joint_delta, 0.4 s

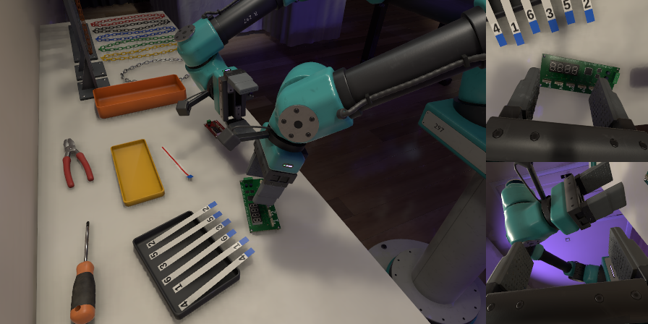R joints 6 62 54 65 95 154, 738 -125 168, -16 99 0, -1 0 -100, 94. L joints -13 56 74 145 -39 27, 748 -2 90, 34 -4 -94, -14 -99 -1, 62. Camera 912 395 517, -23 -72 -66, -95 30 1

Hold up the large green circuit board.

R500500500500500499500 L502507501495507505500
